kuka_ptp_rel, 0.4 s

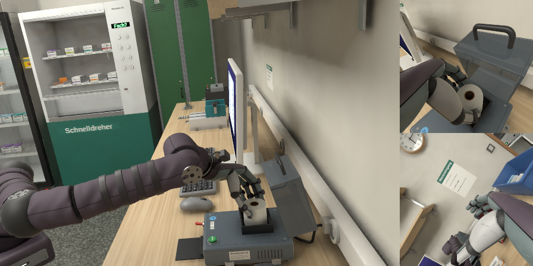R joints 16 5 10 110 90 60 -29, 529 -70 392, -7 99 13, 100 7 -1, 114, tips 15 -24 137, 21 109 141, 4 109 141, -13 110 136, -28 111 118. L joints -15 90 -116 75 76 50 56, 648 607 119, 47 16 -87, 25 -97 -4, 53, tips 15 -7 140, 21 -74 141, 4 -75 141, -12 -68 136, -27 -71 121. Torso joints 530. Camera 1136 27 569, -72 63 -30, 68 73 -11

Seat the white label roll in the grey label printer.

R: PTP_REL {A1 -0.01, A2 0.04, A3 0.01, A4 -0.05, A5 -0.01, A6 -0.03, A7 0.03}
L: PTP_REL {A1 0.00, A2 0.28, A3 0.49, A4 0.19, A5 0.07, A6 -0.53, A7 0.06}
L: GRIP(39.0)
L: SET_thumb({thumb_x 0.2, thumb_y 10.7, thumb_z 1.0})
L: SET_index({index_x 0.5, index_y -8.8, index_z 1.9})
L: SET_middle({middle_x -0.2, middle_y -6.6, middle_z 1.8})
